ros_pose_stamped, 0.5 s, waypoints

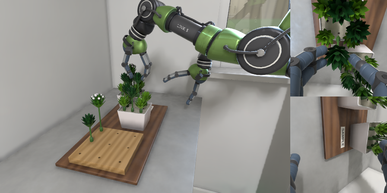R 436 -257 945, 69 -7 -72, 71 -7 70, 126, tips 0 -75 146, 12 74 147, -12 74 147. L 609 -182 1036, -4 -13 -99, 97 -26 -1, 35, tips 0 25 148, 12 -27 149, -12 -27 149. Base. Camera 539 500 1216, 5 -93 -37, -100 -6 0
right_pose: {position: {x: 0.4362, y: -0.2566, z: 0.9447}, orientation: {x: 0.687, y: 0.622, z: 0.254, w: 0.279}}
right_gripper: {position: 0.1261}
right_thumb: {thumb_x: 0.0000, thumb_y: -0.0749, thumb_z: 0.1456}
right_index: {index_x: 0.0115, index_y: 0.0737, index_z: 0.1467}
right_middle: {middle_x: -0.0115, middle_y: 0.0737, middle_z: 0.1467}
left_pose: {position: {x: 0.6094, y: -0.1824, z: 1.0356}, orientation: {x: 0.792, y: 0.607, z: -0.056, w: 0.039}}
left_gripper: {position: 0.0349}
left_thumb: {thumb_x: 0.0000, thumb_y: 0.0252, thumb_z: 0.1481}
left_index: {index_x: 0.0115, index_y: -0.0269, index_z: 0.1489}
left_middle: {middle_x: -0.0115, middle_y: -0.0267, middle_z: 0.1487}
base: {forward: 0.0000, left: 0.0000, turn_left: 0.000}

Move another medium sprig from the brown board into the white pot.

right_pose: {position: {x: 0.4359, y: -0.2568, z: 0.9446}, orientation: {x: 0.687, y: 0.622, z: 0.254, w: 0.278}}
right_index: {index_x: 0.0115, index_y: 0.0736, index_z: 0.1468}
right_middle: {middle_x: -0.0115, middle_y: 0.0736, middle_z: 0.1468}
left_pose: {position: {x: 0.6092, y: -0.1817, z: 1.0317}, orientation: {x: 0.792, y: 0.607, z: -0.056, w: 0.040}}
left_gripper: {position: 0.0223}
left_thumb: {thumb_x: 0.0000, thumb_y: 0.0174, thumb_z: 0.1460}
left_index: {index_x: 0.0115, index_y: -0.0215, index_z: 0.1478}
left_middle: {middle_x: -0.0115, middle_y: -0.0213, middle_z: 0.1478}
base: {forward: -0.0001, left: 0.0000, turn_left: 0.000}
